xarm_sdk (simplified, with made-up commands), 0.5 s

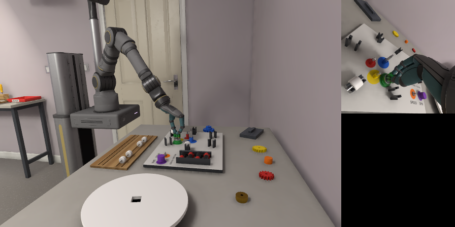R 504 -234 62, 0 0 -100, 93 -36 1, 3, tips 12 31 104, 20 47 105, 5 46 104. Base. Camera 691 -1020 319, -25 94 -22, 97 25 -5
arm.set_servo_cartesian([504.2, -234.0, 62.3, 179.7, 0.1, 69.0])
arm.set_gripper_position(30)
arm.move_thumb(12.5, 31.0, 104.5)
arm.move_index(19.9, 46.7, 105.1)
arm.move_middle(5.2, 46.2, 104.3)
base.move(0.0, 0.0, 0.0)

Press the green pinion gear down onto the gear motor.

arm.set_servo_cartesian([503.5, -233.5, 44.6, 180.0, 0.0, 69.1])
arm.set_gripper_position(39)
arm.move_thumb(12.8, 31.6, 104.8)
arm.move_index(20.0, 47.7, 105.2)
arm.move_middle(5.7, 48.4, 105.8)
